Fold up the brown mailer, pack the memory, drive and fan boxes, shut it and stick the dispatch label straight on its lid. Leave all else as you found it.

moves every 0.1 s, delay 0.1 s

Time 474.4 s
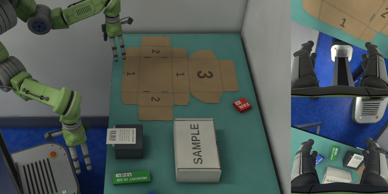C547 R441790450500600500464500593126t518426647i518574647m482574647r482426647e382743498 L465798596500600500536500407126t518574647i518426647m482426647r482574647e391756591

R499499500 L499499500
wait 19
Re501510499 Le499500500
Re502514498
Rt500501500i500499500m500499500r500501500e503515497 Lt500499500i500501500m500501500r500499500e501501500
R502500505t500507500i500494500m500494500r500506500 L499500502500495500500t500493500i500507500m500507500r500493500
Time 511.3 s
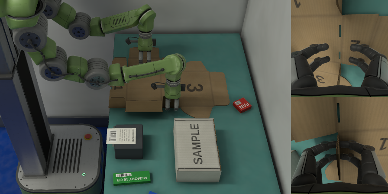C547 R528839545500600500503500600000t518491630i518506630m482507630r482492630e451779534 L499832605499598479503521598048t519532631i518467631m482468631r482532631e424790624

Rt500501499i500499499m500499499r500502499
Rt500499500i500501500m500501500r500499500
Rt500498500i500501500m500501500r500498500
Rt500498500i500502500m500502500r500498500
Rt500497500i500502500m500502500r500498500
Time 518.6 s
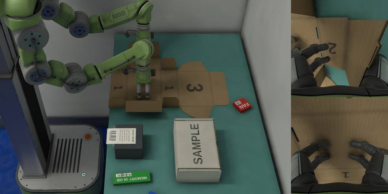C547 R497842570501600500502500600047t518469631i518532631m482532631r482468631e427789539 L497836621500595469501531595049t519533632i518467631m482468631r482533631e423792630

Ri500505503m500503501 L501474489496500501500
Rt501498502 L501473485496500501500
L500473480497500500500
L500476476t500498500
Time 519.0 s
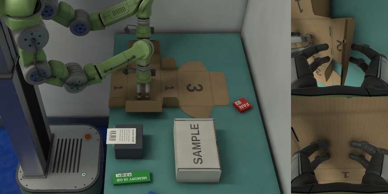C547 R497842570501600500502500600047t519469631i518532631m482532631r482468631e427789539 L497824616500594465501535594051t519534633i518467631m482468631r482533631e424788629

L500479472r500498500
L500484470t499497500
L500489469t499497500
Ri500506503 L500493470r500501500
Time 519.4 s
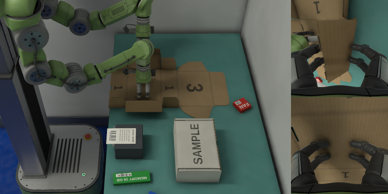C547 R497842570501600500502500600047t519469631i518532631m482533631r482468631e427789539 L497817604500594465501535594049t518533632i518467631m482468631r482531630e426786626

L500496473t500498500r500501500
Rr500499501 L500499483
Rm500502501 L500500493
Rt500498501 L501496503500500499500
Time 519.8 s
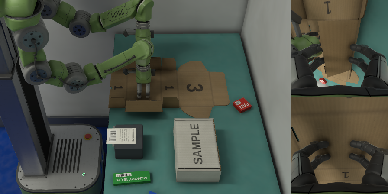C547 R497842570501600500502500600047t519469631i518532630m482533631r482468631e427789539 L497816596500594465501535594048t518531632i518467631m482468631r482532630e426787624

Re498504499 L501490511502499497500e495491502
Rt499498502 L500485517504498495500
Rt499499502 L500481519505498494500
Ri500507503r500499502 L501481521506498494500
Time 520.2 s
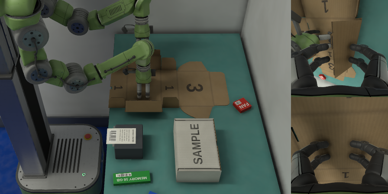C547 R497842570501600501502499600047t518469631i518532630m482533630r482468630e427790539 L497810602507595469501531595047t518531632i518467631m482468631r482532630e424784625

L501480521506498494500t501500500
Rt500499502m500501501 L501482519506498494500t500501500
L501484517505499495500t500501499
L501490511504499497500t500501498
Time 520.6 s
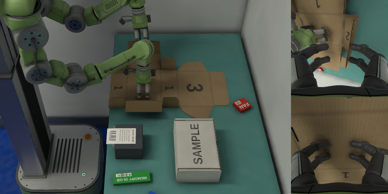C547 R497842570501600501502499600047t518469631i518532630m482533630r482468630e427790539 L497802611516596477501523597048t518532632i518467631m482468631r482532630e421780626

hold
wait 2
Rt501499501
Rm500500501 L501501501
L502502501
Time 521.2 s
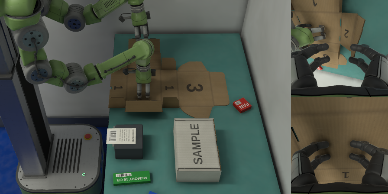C547 R497842570501600500501500600047t519469631i518532630m482533630r482468630e427790539 L497801612517596479501521598049t519532631i518467631m482468631r482532630e421780626

Rt500499502m500500502
hold
Ri500507504
Rr500498502
L502500499t500502503i500497504m500497504r500503504
R498512499i500508503m500500501 L510501497501501501500t500505508i500492511m500491511r500508511
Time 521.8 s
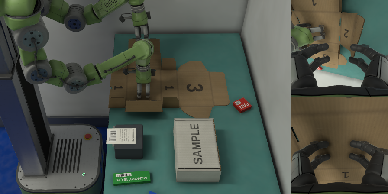C547 R497842570501600501502499600047t519469631i518532631m482532631r482468631e427790539 L498802612517596479501521598050t519533631i518467632m482467632r482533631e421780626

R498514498r500498502e498504499 L521502495502501502500t500508511i500492511m500492511r500508511e519489497
Re498505499 L535503492504501504500e531481495
L544505490506500505500t500504505e543481492
Rt499499502 L549510488507501505500t500501502e549482489
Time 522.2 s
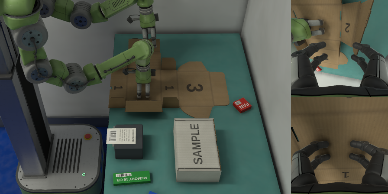C547 R497842570501600501502499600047t519469631i518532630m482533631r482468630e427790539 L510803609511598484501516599066t519541643i518459642m482459642r482541642e434774624

L548515488508501506500e547483487
Rm500499501e498503499 L536524489510501506500t500500499e538490486
Ri500508504 L523533492510500505500
L511535495508500503500
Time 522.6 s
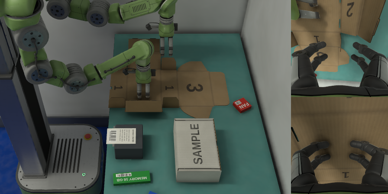C547 R497842570501600501502499600047t518469630i518532630m482533631r482468630e427790539 L525813605501600497502503600066t519541643i518459642m482459643r482541642e451769618

L504532498505500501500
L500528499503500499500
Rt500499502 L499524500502500499500
L500515500
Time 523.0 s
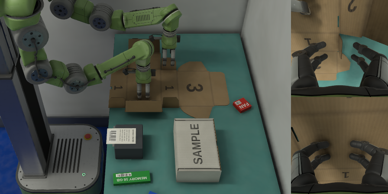C547 R497842570501600501502499600047t518469630i518532630m482533631r482468630e427790539 L525825605500600503502497600066t519541642i518459642m482459643r482541642e451773617

Rr500497503
Rt501499502
hold
Lt500500505i500507504m500507504r500493504
Rt500498502m500499501 Lt500486505
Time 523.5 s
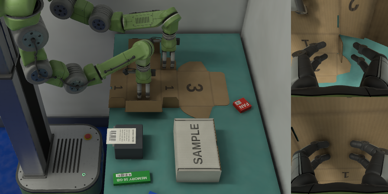C547 R497842570501600501501499600047t519469631i518532630m482532631r482468630e427790539 L526826605500600503502497600065t519541644i518460643m482460644r482540643e451774617

Lt500484503i500508503m500507503r500493503
Lt500486500i500511501m500511501r500490501
Rm500499501 Li500511501m500512501r500489501
Li500508500m500512500r500488500
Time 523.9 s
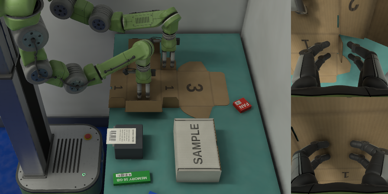C547 R497842570501600501501499600047t519469630i518532630m482532631r482468630e427790539 L526826605500600503502497600037t519525647i518471647m482472647r482529647e451774617

Lm500513499r500488500
Lm500513498r500487499
Lm500513498r500487498
Rt499498502i500508505r500497503 Lm500513497r500487497
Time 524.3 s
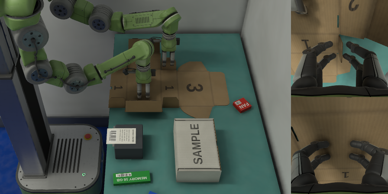C547 R497842570501600501501499600047t519469630i518532630m482532631r482468630e427790539 L526826605500600503502497600033t519524647i518475646m482487646r482514646e451774617

Lm500510497r500489497
Lr500492498
R497514498m500499501 Lm500508497r500489496
Rt500498502 Lm500511496r500487495
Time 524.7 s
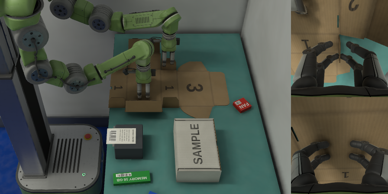C547 R497842570501600501501499600047t518469630i518532630m482532631r482468630e427790539 L526826605500600503502497600033t519524647i518475646m482492644r482508645e451774617

Lm500513496r500486494
Lm500514495r500485493
Lm500515493r500484491
Rt501498502 Lm500517491
hold
hold
Rr500497504
Ri500509505
Rt500498502
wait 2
L498499500
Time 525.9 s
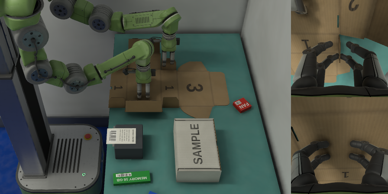C547 R497842570501600501501499600047t519469631i518532631m482532631r482468631e427790539 L526826605500600503502497600033t519524647i518475646m482494645r482507645e451774617

L495497500
Rt499498501m500499500 L491494500
L488493500
L485493500
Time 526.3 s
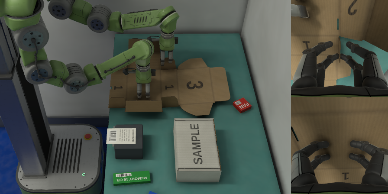C547 R497842570501600501501499600047t518469631i518532630m482532631r482468630e427790539 L522823605501600503502497600033t519524647i518475646m482494645r482507645e448775617

L483494500
Rt500498502 L480496500
L477498500
L476501500
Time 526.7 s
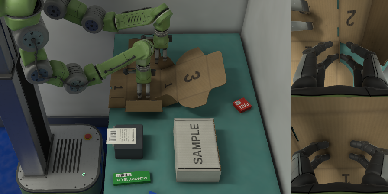C547 R497842570501600501501499600047t518469631i518532630m482532631r482468631e427790539 L515821605501600503502497600033t519524647i518475646m482494645r482507645e441777618

L476505500
Rm500500501r500496503 L476508501
Ri500510504 L476511500
Rt501499501 L479513500
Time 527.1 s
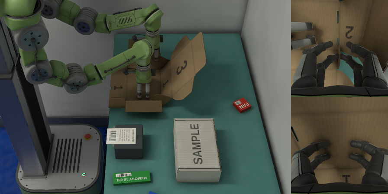C547 R497842570501600501501499600047t518469631i518532630m482532631r482468630e427790539 L505823605501600503502497600033t519524647i518475646m482494645r482507645e432780619

Rm500501500 L482514500
L486513501
Rt500499502 L489512500
L491510500
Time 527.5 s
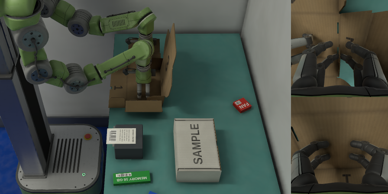C547 R497842570501600501501499600047t519469630i518533630m482532630r482468630e427790539 L499827605501600503502497600033t519524647i518475646m482494645r482507645e426783620

Ri500509505 L493508500
L496504500
hold
hold
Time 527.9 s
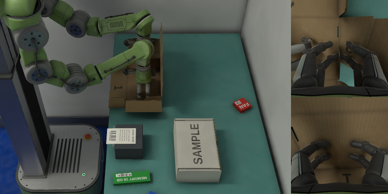C547 R497842570501600501501499600047t519469630i518533630m482532630r482468630e427790539 L497829605501600503502497600033t519524647i518475646m482494645r482507645e424784620

R496503497499500499500t500497504i500511507m500502503r500493506
R494490494499500496500t499493511i500519513m500509511r500486513
R492472493500500493500t499486515i500521515m500509512r500483515
R489458491500500489500t500492508i500514510r500491509
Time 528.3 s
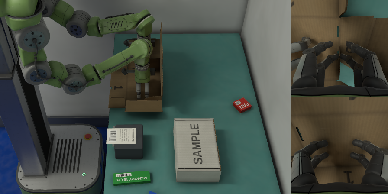C547 R496836568506600500501500600072t518461642i518549643m482540640r482455643e423790538 L498829605500600503502497600033t519524647i518475646m482494645r482507644e424784620

R480453487498501484500t500495502i500496502m500501503r500503501
R469455481497501479500t500501498i500488498r500507497
R459462476497501475500t500502497
R453469472497501473500t500502499i500494498r500502499
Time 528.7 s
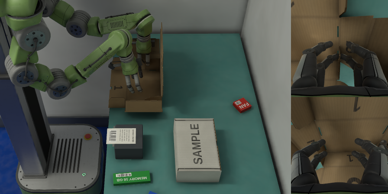C547 R486818561534594498502502600069t518459643i518543644m482542643r482458643e403792529 L498829605500600503502497600033t519524647i518475646m482494645r482507645e424784620

R452484470498501473500e419498444
R455497469498500475500
R461507472499500479500 L499502500
R470513478500500483500
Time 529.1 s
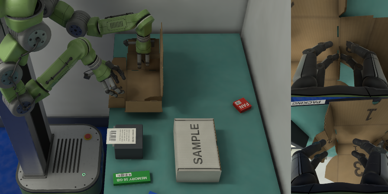C547 R468815548564576495504503600065t518459643i518541643m482541643r482459643e372789503 L497829605500600503502497600033t519524647i518475646m482494645r482507644e424784620

R484521488500500489500
R495527496500500494500
R500528500500500497500
R501525501
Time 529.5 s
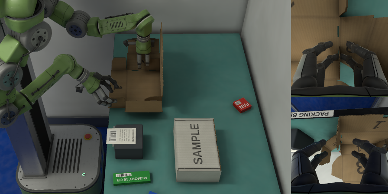C547 R465825545573569496504502600065t518459643i518541643m482541643r482459643e367785491 L497829605500600503502497600033t519524647i518475646m482494645r482507644e424784620

R500515501500500499500
R499506500
hold
hold
